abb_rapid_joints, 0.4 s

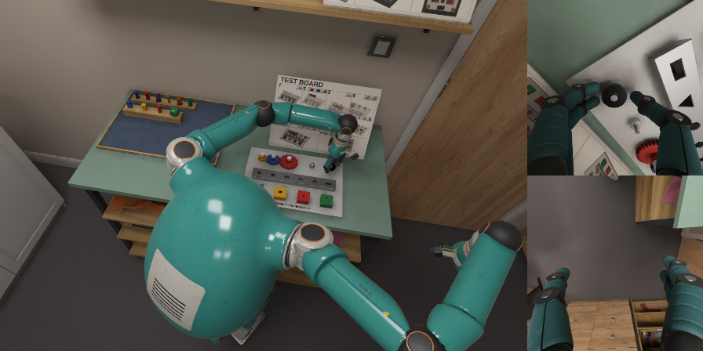R joints 104 141 -69 109 115 -99 -30, 272 -555 1013, 0 0 -100, 89 46 0, 126, tips 0 -75 146, 12 74 147, -12 74 147. L joints 119 19 -75 60 -89 90 -119, 556 -90 840, 0 0 -100, -100 8 0, 42, tips 0 30 145, 12 -29 147, -12 -29 146. Torso joints 370. Base. Camera -279 -306 1824, 50 33 -80, 60 -80 5
T_ROB_R: MoveAbsJ [104.4,140.7,-69.0,108.7,115.5,-99.0,-30.0], vmax, fine, tool0;
T_ROB_R: g_MoveTo 126.1;
T_ROB_R: Set_thumb [0.0,-74.9,145.6];
T_ROB_R: Set_index [11.5,73.7,146.7];
T_ROB_R: Set_middle [-11.5,73.7,146.7];
T_ROB_L: MoveAbsJ [118.8,19.2,-75.3,59.7,-89.1,89.9,-118.8], vmax, fine, tool0;
T_ROB_L: g_MoveTo 42.4;
T_ROB_L: Set_thumb [0.0,30.2,145.1];
T_ROB_L: Set_index [11.5,-29.1,146.8];
T_ROB_L: Set_middle [-11.5,-29.5,146.5];
Set_torso [370.0];
Set_base [0.0,0.0,0.0];

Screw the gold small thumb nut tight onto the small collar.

T_ROB_R: Set_index [11.5,73.6,146.8];
T_ROB_R: Set_middle [-11.5,73.6,146.8];
T_ROB_L: MoveAbsJ [120.2,19.6,-74.6,59.6,-88.3,91.2,-118.8], vmax, fine, tool0;
T_ROB_L: g_MoveTo 44.6;
T_ROB_L: Set_thumb [0.0,31.0,145.1];
T_ROB_L: Set_index [11.5,-30.1,146.7];
T_ROB_L: Set_middle [-11.5,-30.6,146.4];
Set_base [0.0,0.1,0.0];
